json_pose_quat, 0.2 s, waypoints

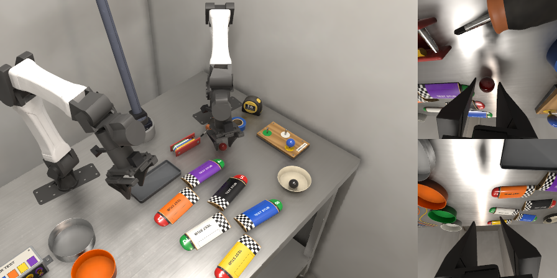R 322 -185 149, 45 16 -88, -39 92 -4, 50. L 235 185 18, 36 -9 -93, 28 96 1, 45. Camera 944 -395 942, -58 42 -70, 60 80 0
{"right": {"position": [0.322, -0.185, 0.149], "rotation": [0.243, -0.198, 0.949, 0.032], "gripper": 0.050}, "left": {"position": [0.235, 0.185, 0.018], "rotation": [0.188, 0.139, 0.972, -0.020], "gripper": 0.045}}

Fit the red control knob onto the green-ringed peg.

{"right": {"rotation": [0.244, -0.198, 0.949, 0.032]}, "left": {"position": [0.236, 0.185, 0.016]}}
